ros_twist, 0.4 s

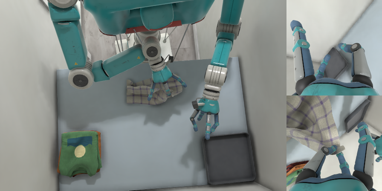R 358 26 968, 72 23 -66, 67 5 75, 0, tips 0 2 122, 75 0 122, 0 8 126, -84 0 118. L 531 124 1031, 88 -31 -35, -33 -94 -1, 34, tips 0 24 123, 90 0 114, 0 -24 123, -96 0 108. Base. Camera 482 -100 1932, -13 2 -99, 16 99 0

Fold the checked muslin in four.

right_twist: {linear: {x: 0.079, y: -0.050, z: 0.104}, angular: {x: 0.17, y: -0.36, z: -0.05}}
right_gripper: {position: 0.000}
right_thumb: {thumb_x: 0.000, thumb_y: 0.000, thumb_z: 0.000}
right_index: {index_x: 0.000, index_y: 0.000, index_z: 0.000}
right_middle: {middle_x: 0.000, middle_y: 0.000, middle_z: 0.000}
right_ring: {ring_x: 0.000, ring_y: 0.000, ring_z: 0.000}
left_twist: {linear: {x: 0.000, y: 0.000, z: 0.000}, angular: {x: 0.00, y: 0.00, z: 0.00}}
left_gripper: {position: 0.034}
left_thumb: {thumb_x: 0.000, thumb_y: 0.000, thumb_z: 0.000}
left_index: {index_x: 0.000, index_y: 0.000, index_z: 0.000}
left_middle: {middle_x: 0.000, middle_y: 0.000, middle_z: 0.000}
left_ring: {ring_x: 0.000, ring_y: 0.000, ring_z: 0.000}
cmd_vel: {linear: {x: 0.000, y: 0.000}, angular: {z: 0.000}}
